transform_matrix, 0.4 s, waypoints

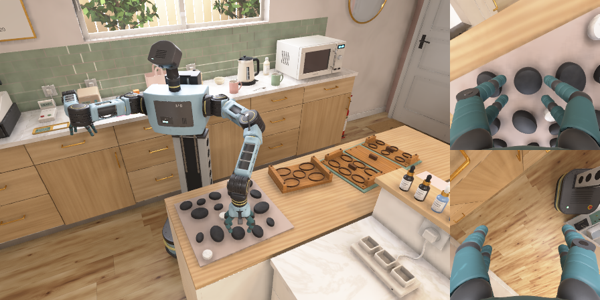R 78 -591 181, 0 0 -100, 0 100 0, 112, tips 19 -66 131, 19 66 131, -19 66 131, -19 -66 131. L 571 385 63, 0 0 -100, 14 -99 0, 57, tips 19 37 131, 19 -37 131, -19 -36 131, -19 36 131. Base. Camera 1317 476 916, -83 -15 -54, -15 99 -4
right matrix: -1.000 0.000 -0.002 0.078 0.000 1.000 0.001 -0.591 0.002 0.001 -1.000 0.181; gripper: 0.112; thumb: 0.019 -0.066 0.131; index: 0.019 0.066 0.131; middle: -0.019 0.066 0.131; ring: -0.019 -0.066 0.131
left matrix: 0.991 0.136 0.002 0.571 0.136 -0.991 -0.005 0.385 0.001 0.005 -1.000 0.063; gripper: 0.057; thumb: 0.019 0.037 0.131; index: 0.019 -0.037 0.131; middle: -0.019 -0.036 0.131; ring: -0.019 0.036 0.131
base: 0.000 0.000 0.000

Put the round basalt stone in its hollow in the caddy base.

right matrix: -1.000 0.000 -0.003 0.078 0.000 1.000 0.001 -0.591 0.003 0.001 -1.000 0.181
left matrix: 0.989 0.145 0.000 0.570 0.145 -0.989 -0.005 0.379 0.000 0.005 -1.000 0.029; index: 0.019 -0.036 0.131; ring: -0.019 0.037 0.131
